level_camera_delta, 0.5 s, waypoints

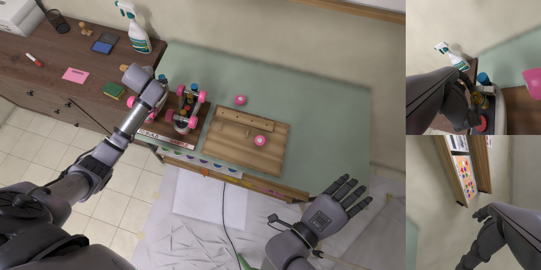R 368 570 43, 82 44 37, 18 -80 57, 96, tips 15 -12 123, 26 105 124, 5 106 125, -16 106 122, -40 102 103. L -212 713 495, -1 100 -1, 18 -1 -98, 8, tips 15 -28 108, 22 -60 108, 5 -43 65, -12 -41 58, -27 -38 53. Base. Head 33 69. Camera 869, 0 93 36, 100 0 0

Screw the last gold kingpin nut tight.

R501499500500500500500t500500500m500500500r500500500 L505500503500613499492t501492498i500506498m500499498r500499498l500498498 B500500500 E499500
